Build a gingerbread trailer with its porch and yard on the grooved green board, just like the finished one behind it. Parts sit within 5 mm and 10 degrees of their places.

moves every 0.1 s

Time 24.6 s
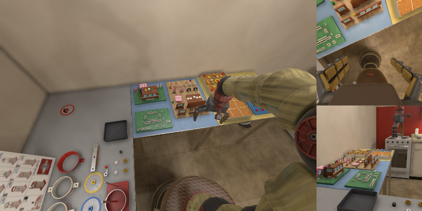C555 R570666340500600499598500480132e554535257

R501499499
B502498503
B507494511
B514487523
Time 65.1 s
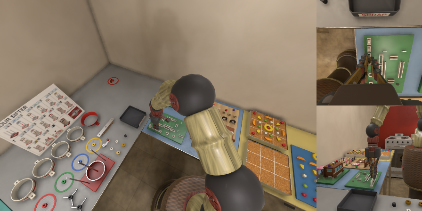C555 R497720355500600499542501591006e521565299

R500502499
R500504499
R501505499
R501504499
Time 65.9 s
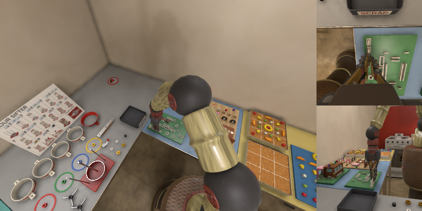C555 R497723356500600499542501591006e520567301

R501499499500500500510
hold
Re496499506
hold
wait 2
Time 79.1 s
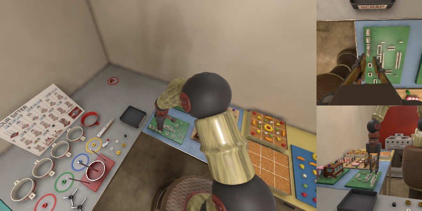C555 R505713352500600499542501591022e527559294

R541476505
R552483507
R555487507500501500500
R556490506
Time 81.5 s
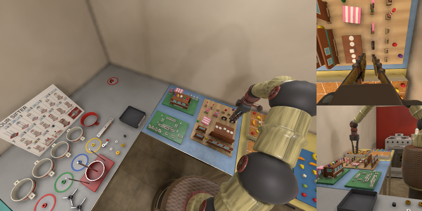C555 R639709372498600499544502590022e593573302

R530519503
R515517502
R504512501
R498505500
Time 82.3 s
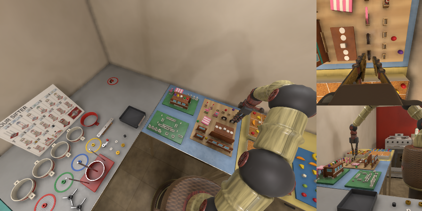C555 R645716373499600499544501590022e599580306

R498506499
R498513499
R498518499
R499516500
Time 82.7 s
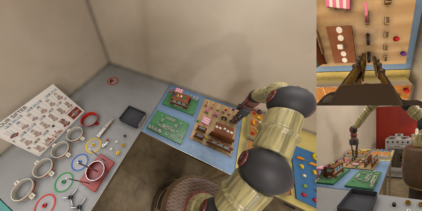C555 R645722373499600499544501590022e600583307

R499510499
hold
hold
R498498498500500500486
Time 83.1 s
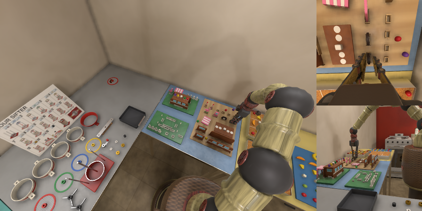C555 R645724372499600499544501590022e600585308

hold
hold
R499498500
hold
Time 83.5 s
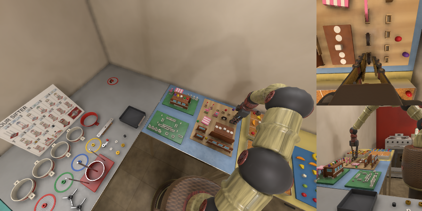C555 R645724372499600499544501590018e601585308

hold
hold
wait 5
R498498499
R497498499
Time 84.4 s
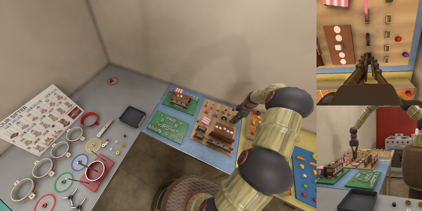C555 R645724372499600499544501590008e600585308

hold
R498498499
hold
R498497499
R498490499
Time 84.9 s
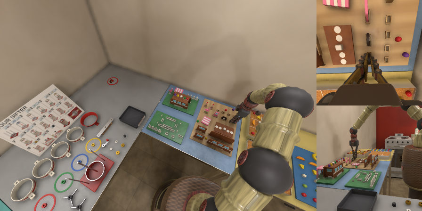C555 R644724372499600499544501590008e600584308

R497480499
R489467499
R478460498
R463461498
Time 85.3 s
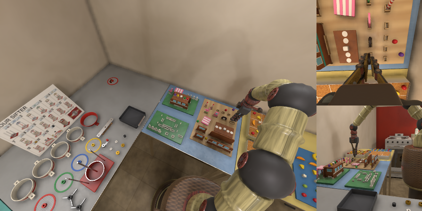C555 R640713372499600500544501590008e595576304

R452469497
R444479496
R442484496
R441489497
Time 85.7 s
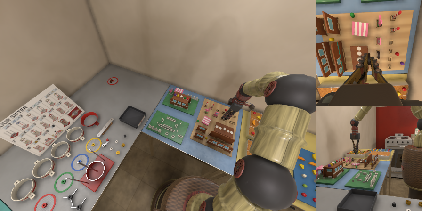C555 R620704371500600499544501590008e583565300

R441490497
R440494496
R440494496
R440496496
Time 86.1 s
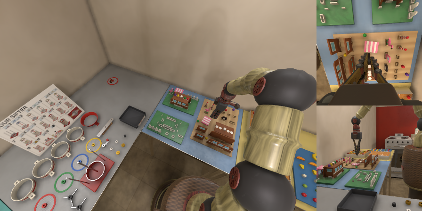C555 R596701370500600499544501590008e571559298

R441498496
R441500496
R441500496
R441501496
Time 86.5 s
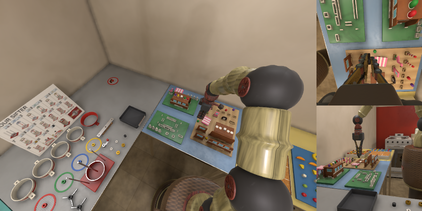C555 R571701368500600499544501590008e559556296

R442502496
R442504496
R442505496
R442506496
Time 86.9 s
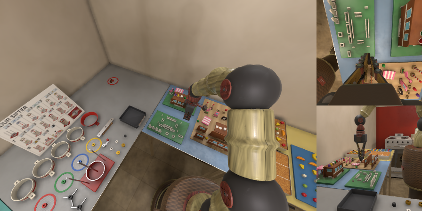C555 R547703367500600499544501590008e548556296

R442507496
R442509496
R443511497
R444514497
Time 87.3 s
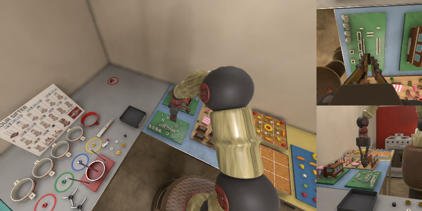C555 R524707365500600499544501590008e537558298

R447517497
R457521497
R470523497
R485521498
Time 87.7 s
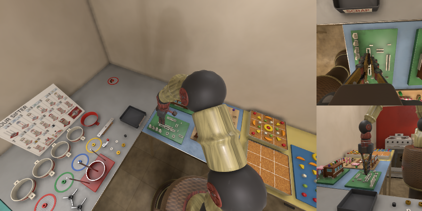C555 R506715364501600499544501590008e527564302

R496515499
R501506500
R501501499500500500500
hold
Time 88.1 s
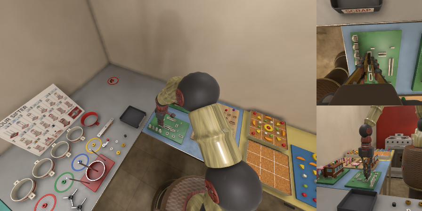C555 R505720364500600499544501590008e526567304

hold
Re497499506
hold
R502499499
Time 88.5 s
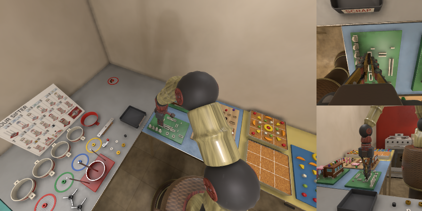C555 R505720364500600499544501590008e525567304

R503499499
R503500499
R502502499
R501503499
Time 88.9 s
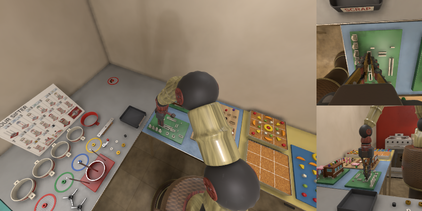C555 R505721364500600499544501590008e525567305

R501504499
R501504499
R501504499
R500502499
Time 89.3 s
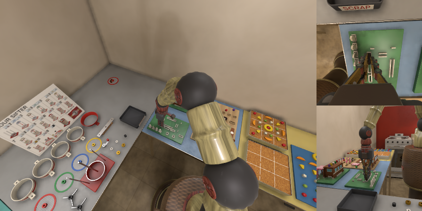C555 R505723364500600499544501590008e525569306

hold
hold
hold
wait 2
R503498498
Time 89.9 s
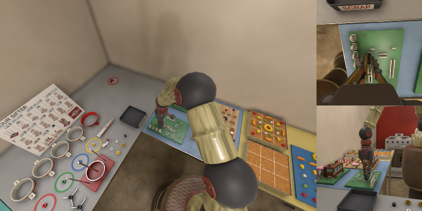C555 R505724364500600499544501590008e525569306

hold
hold
hold
R501499499500500500510
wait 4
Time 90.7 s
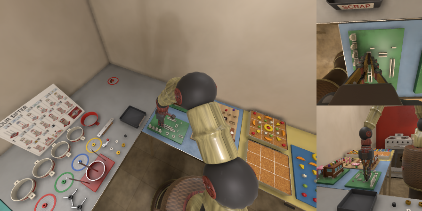C555 R506724364500600499544501590008e525569306

hold
hold
hold
hold
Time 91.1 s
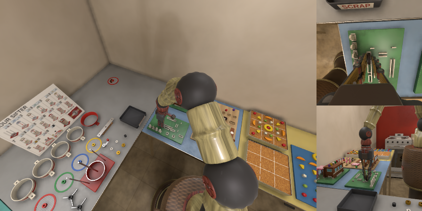C555 R506724364500600499544501590018e525569306

hold
hold
R500489499501500500504
R501480499
R506469500
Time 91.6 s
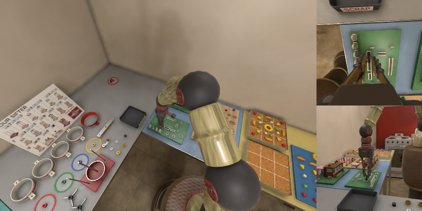C555 R506719364500600500544500590019e526566304

R514465500
R529467503
R544475504
R555482506
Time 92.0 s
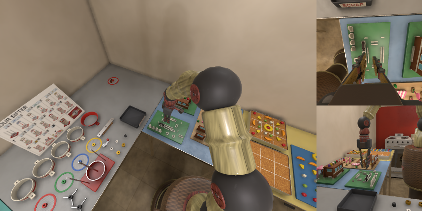C555 R519707366500600500544500590022e533559299

R558487506
R558489506
R558491505
R559493505
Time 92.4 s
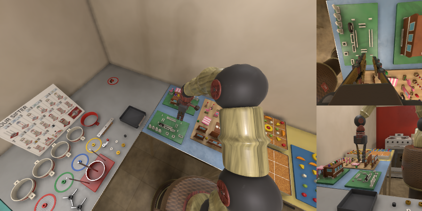C555 R540704368499600499544501590022e545557298

R559494506
R559495507
R559497506
R560498506
